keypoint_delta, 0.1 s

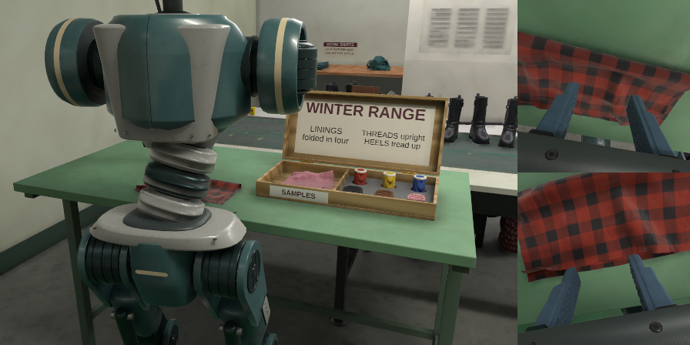R -244 396 1271, 13 93 34, 94 0 -35, 52. L -185 397 1391, -8 97 -21, 93 -1 -37, 52. Base. Camera 493, 0 31 95, 100 0 0

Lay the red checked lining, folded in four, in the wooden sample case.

R500500500496500501504500499 L499501499505500499497500502 B500500500
